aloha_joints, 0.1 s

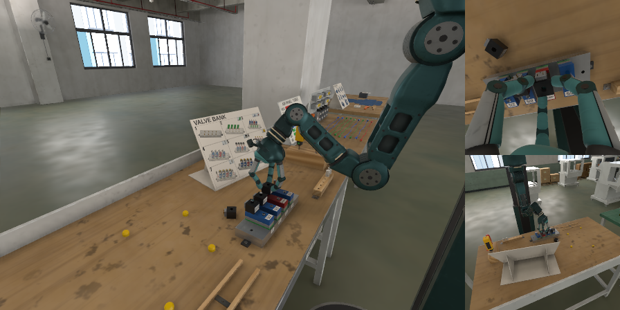R joints -18 5 125 22 -94 154, 395 148 107, 1 0 -100, -60 -80 -1, 33, tips 0 -25 152, 21 12 152, -21 12 152. Torso joints 750. Base. Camera 12 731 493, 63 -68 -38, -73 -68 1
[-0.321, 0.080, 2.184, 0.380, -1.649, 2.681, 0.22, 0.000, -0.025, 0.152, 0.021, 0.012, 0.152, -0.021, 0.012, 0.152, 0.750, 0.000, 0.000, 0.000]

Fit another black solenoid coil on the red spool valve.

[-0.321, 0.072, 2.173, 0.380, -1.631, 2.673, 0.12, 0.000, -0.011, 0.147, 0.009, 0.001, 0.145, -0.008, -0.002, 0.145, 0.750, 0.000, 0.000, 0.000]
